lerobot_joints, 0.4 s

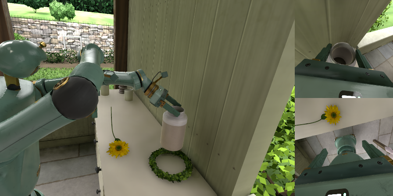R joints 141 21 -87 104 -95 120 -135, 410 -48 274, 0 0 -100, 0 -100 0, 110. L joints 122 -7 -89 49 87 -54 48, 742 -147 286, 72 -47 -51, -55 -84 -1, 74. Torso joints 181. Camera 391 -691 570, 34 87 -36, 94 -34 7
{"right_j1.pos": 141.3, "right_j2.pos": 21.4, "right_j3.pos": -86.6, "right_j4.pos": 104.2, "right_j5.pos": -94.8, "right_j6.pos": 119.6, "right_j7.pos": -134.7, "right_grip.pos": 100, "left_j1.pos": 121.9, "left_j2.pos": -7.0, "left_j3.pos": -89.3, "left_j4.pos": 49.5, "left_j5.pos": 87.1, "left_j6.pos": -53.7, "left_j7.pos": 48.3, "left_grip.pos": 67, "t1.pos": 181.2}

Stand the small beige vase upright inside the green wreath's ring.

{"right_j1.pos": 141.5, "right_j2.pos": 21.4, "right_j3.pos": -86.4, "right_j4.pos": 104.3, "right_j5.pos": -94.7, "right_j6.pos": 119.7, "right_j7.pos": -134.5, "right_grip.pos": 100, "left_j1.pos": 116.5, "left_j2.pos": -8.4, "left_j3.pos": -94.9, "left_j4.pos": 49.7, "left_j5.pos": 79.6, "left_j6.pos": -45.1, "left_j7.pos": 51.1, "left_grip.pos": 58, "t1.pos": 180.4}
